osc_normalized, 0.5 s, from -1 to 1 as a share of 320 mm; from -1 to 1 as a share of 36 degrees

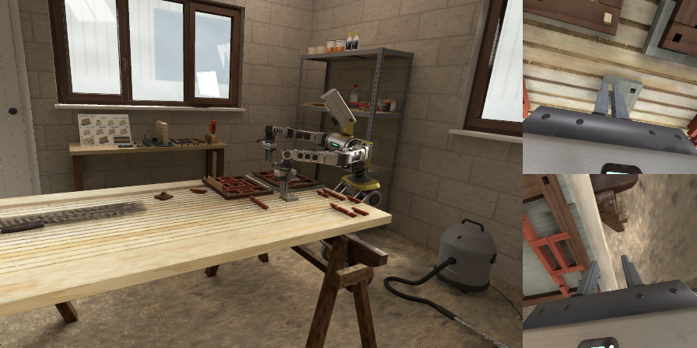R 499 -201 843, 1 0 -100, 25 -97 0, 40. L 578 337 788, 0 0 -100, -97 -25 0, 7. Base. Camera 1186 1880 1312, -29 -92 -25, -96 28 6

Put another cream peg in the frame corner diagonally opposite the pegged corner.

[0.000, 0.000, 0.000, 0.000, 0.000, 0.000, 0.27, -0.002, -0.002, 0.072, 0.000, 0.000, 0.000, 0.99, 0.000, 0.000, 0.000]
